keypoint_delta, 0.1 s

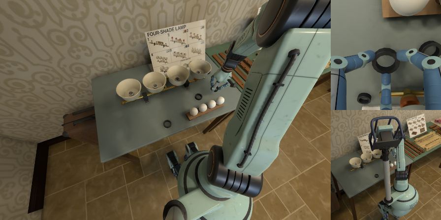R 324 563 466, 0 100 -1, -99 0 16, 42, tips 0 -29 146, 25 14 146, -25 15 146. Base. Head -22 62. Camera 625, 0 88 47, 100 0 0

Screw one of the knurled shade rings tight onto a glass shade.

R494449506486499506514499494t500512495i483491493m517490493 B500500500
